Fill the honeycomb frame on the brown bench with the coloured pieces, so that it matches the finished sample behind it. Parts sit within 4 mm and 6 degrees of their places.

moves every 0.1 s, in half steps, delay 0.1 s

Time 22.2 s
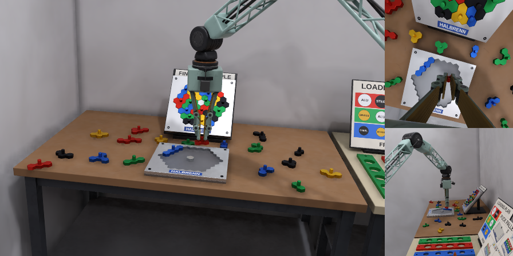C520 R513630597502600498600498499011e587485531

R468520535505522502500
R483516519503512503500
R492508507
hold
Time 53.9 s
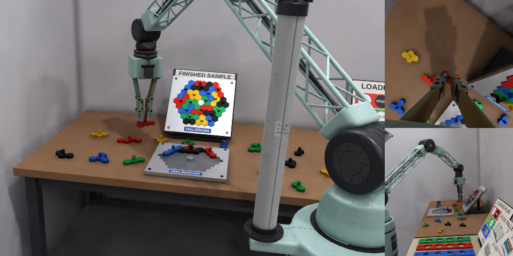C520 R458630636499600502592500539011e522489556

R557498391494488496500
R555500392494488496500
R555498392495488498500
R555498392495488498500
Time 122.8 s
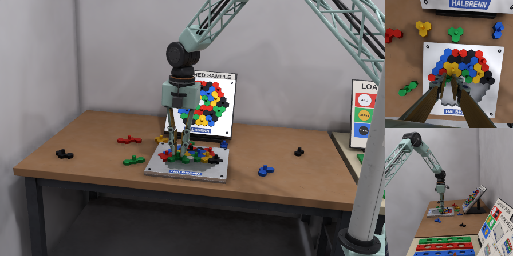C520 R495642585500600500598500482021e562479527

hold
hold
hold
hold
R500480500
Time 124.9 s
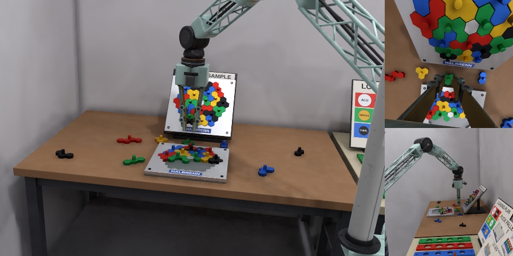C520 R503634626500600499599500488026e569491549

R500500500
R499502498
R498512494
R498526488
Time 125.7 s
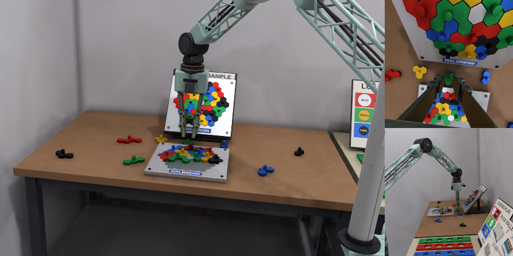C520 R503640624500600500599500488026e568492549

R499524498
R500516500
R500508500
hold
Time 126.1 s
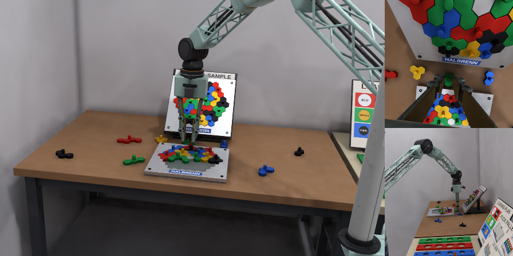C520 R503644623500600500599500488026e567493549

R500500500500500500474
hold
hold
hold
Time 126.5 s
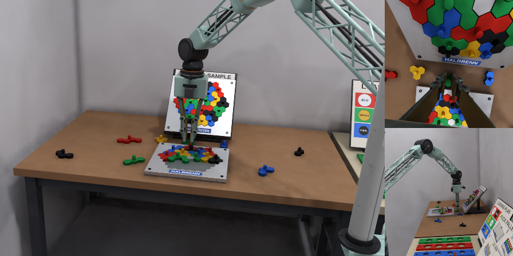C520 R503644623500600500599500488011e567494549

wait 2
R499482498
R501464497
R504448492
R507448483
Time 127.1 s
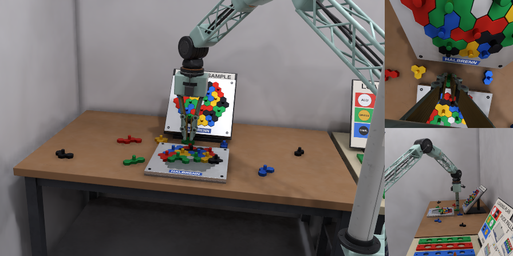C520 R503641623500600500599500488011e568492548

R517454462
R525464445499502498500
R536478422499504498500
R541488405
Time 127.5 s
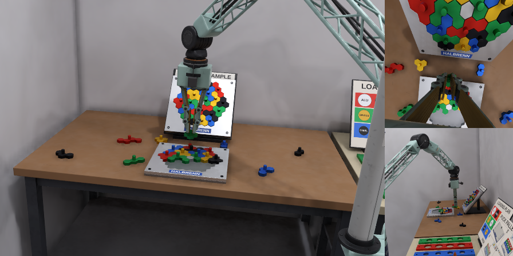C520 R506632616499600501599501487011e572482542

R547496392497504499500
R550498389497504497500
R550498389495504498500
R545500399495504498500
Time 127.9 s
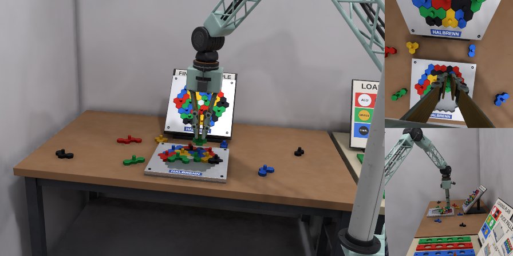C520 R515630595499600502599502484011e577468529

R539508417495504498500
R528516435
R518516460494502496500
R511512477
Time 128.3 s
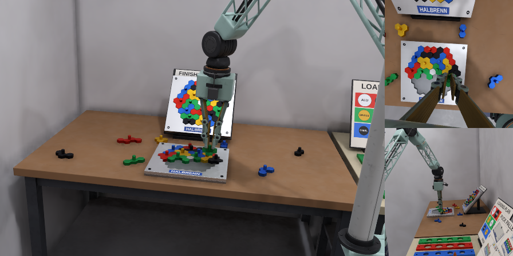C520 R523632577499600502598502482011e581460520

R506508492
R501504497
hold
hold
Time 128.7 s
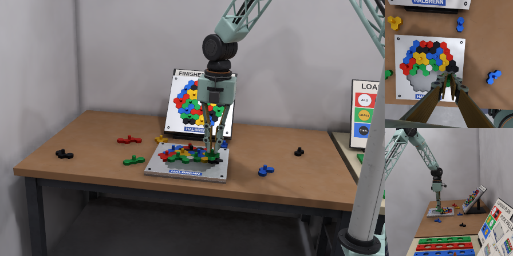C520 R524633574500600500598500481011e580461520

R500502500
R498506501
R498508501
R500510500
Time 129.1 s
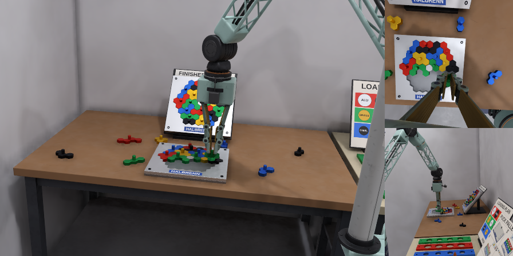C520 R524634574500600500598500481011e580461521

R500510500
R500512500501500502500
R500512500
R500512500
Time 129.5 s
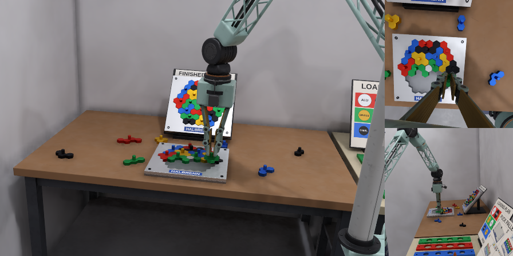C520 R524637574500600500598500481011e579462521

R500512500
R500512500
R500512500
R500512500
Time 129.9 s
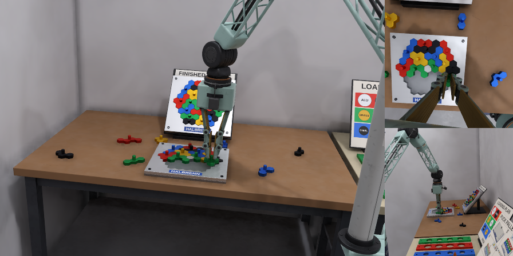C520 R524639574500600500598500481011e578463522

R500510500
R503508501
R503508501
R502506499
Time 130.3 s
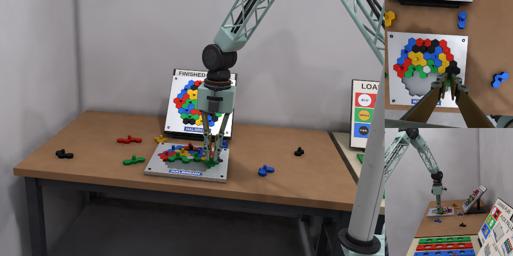C520 R524641575500600500598500481011e577464523

R500504500
hold
hold
R500502500500500500510
R500502500500500500508
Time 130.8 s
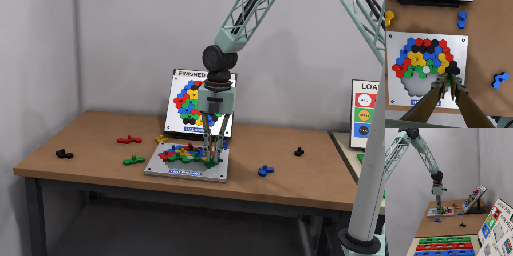C520 R525642575500600500598500481011e577465524

hold
hold
hold
hold
R500478500
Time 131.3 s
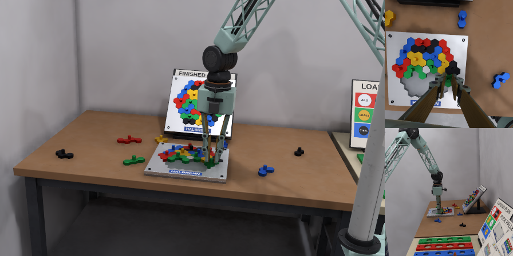C520 R525642575500600500598500481019e577465524

R502458499
R510448499500504500500
R523460500499508498507
R549474500499514498500
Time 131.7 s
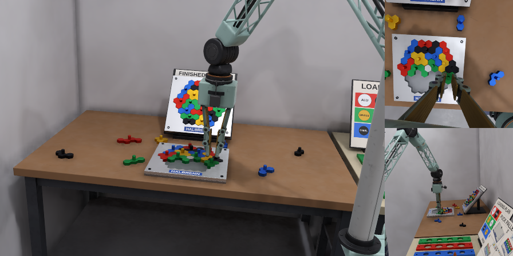C520 R525635574500600500598501481019e580461521

R575484497500522500500
R605494497500530500500
R626498496499536498500
R635500497499540498500
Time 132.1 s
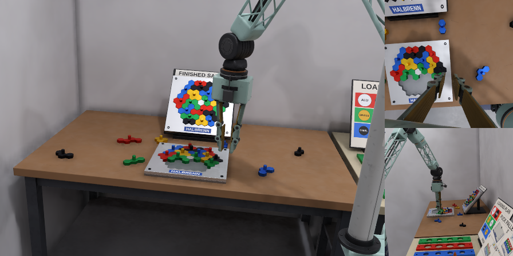C520 R540632574499600501594501466026e590455519

R632500496499538498500
R613502496499532496500
R588506497499526496500
R554510498498518494500
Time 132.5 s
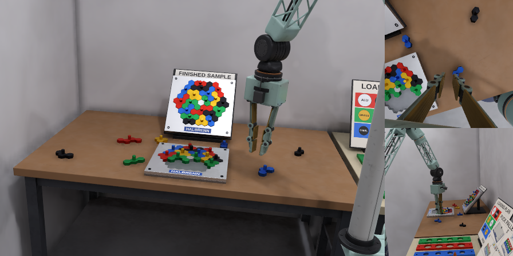C520 R566632574498600501582502443026e605449520

R531510498
R511508500501502496500
hold
hold
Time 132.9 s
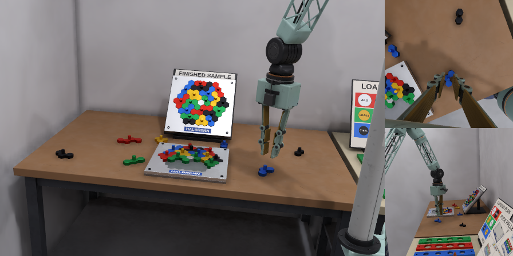C520 R574634573499600500577501436026e608448521

R498502501499500498500
hold
R497514497
R493524492
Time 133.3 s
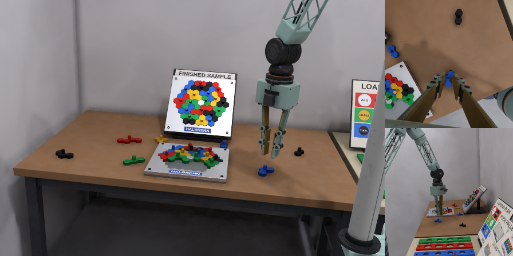C520 R574634573500600500577500436026e608449521

R490532491
R490528489
R493526492
R496526495
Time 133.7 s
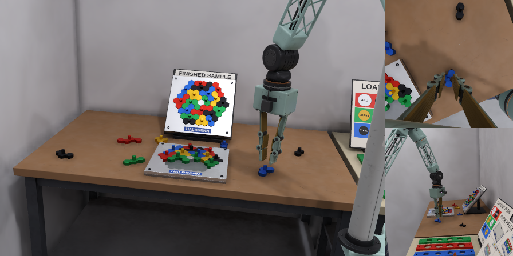C520 R572639571500600500577500436026e604451524

R499522498
R500516500
R500508500
hold
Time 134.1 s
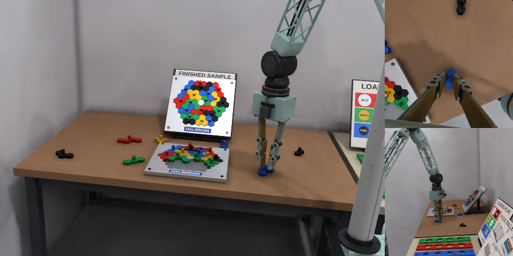C520 R572644571500600500577500436026e602454527

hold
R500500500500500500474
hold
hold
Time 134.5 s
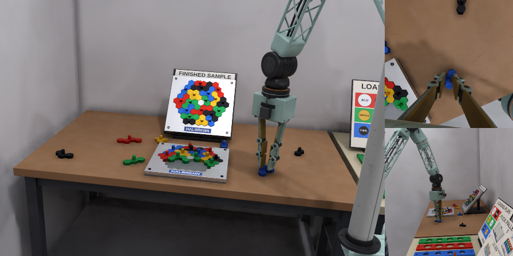C520 R572644571500600500577500436018e601454527

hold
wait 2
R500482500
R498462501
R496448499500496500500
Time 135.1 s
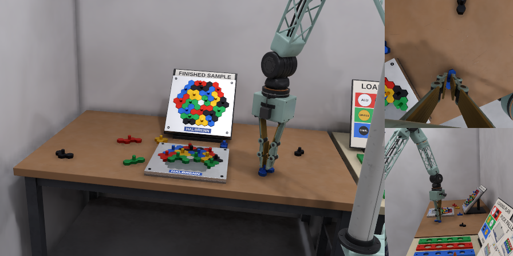C520 R572643571500600500577500436011e602453526

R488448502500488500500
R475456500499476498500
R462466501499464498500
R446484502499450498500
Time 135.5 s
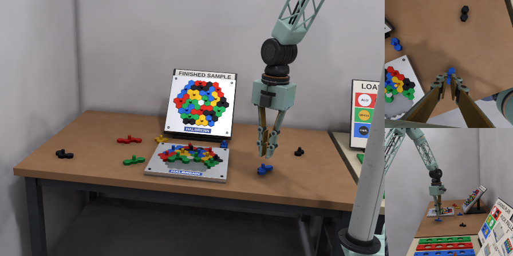C520 R569633571500600501582501443011e605448519

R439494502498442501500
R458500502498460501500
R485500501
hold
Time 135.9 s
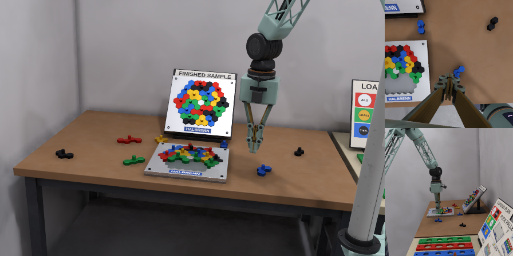C520 R559630571501600500597499474000e600449518

R500500500500500500526
R507502502500502500500
R518506504500508500500
R543510513501518502500
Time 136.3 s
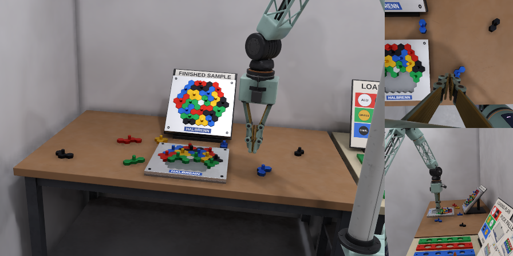C520 R559630571501600500597499475008e600450518

R562514519501526502500
R557514518501524502500
R537510510500514500500
R514504504
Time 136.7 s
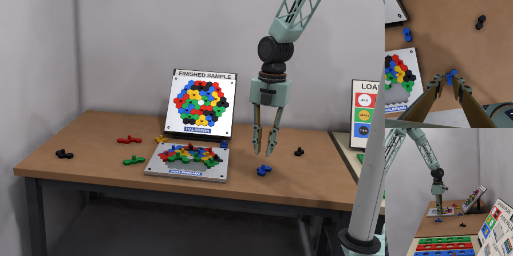C520 R569633574499600500592500460026e605449521

R504500501501502497500
hold
hold
R498514494
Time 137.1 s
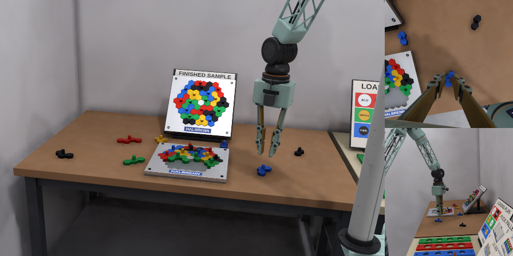C520 R571633575500600500591500458026e606449522

R496526489
R493532486
R493528487
R495528491
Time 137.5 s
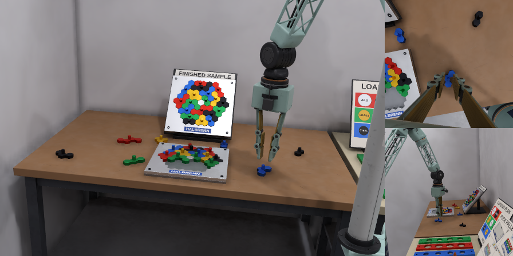C520 R570638573500600500591500458026e604451524

R499526496
R499522498
R502516499
R500510500
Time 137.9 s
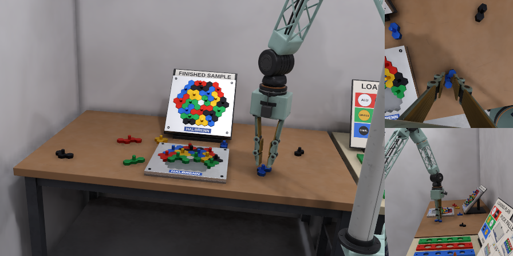C520 R570643572500600500591500458026e601454526

hold
hold
R500498500498500501474
hold
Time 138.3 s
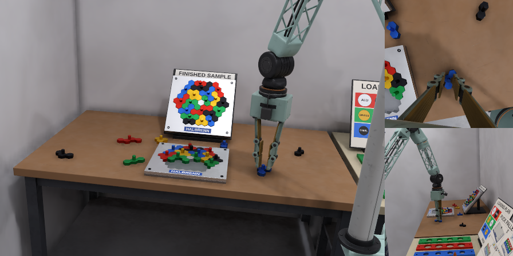C520 R570644572500600500591500458026e600455527

R500500500500500500500
hold
hold
hold
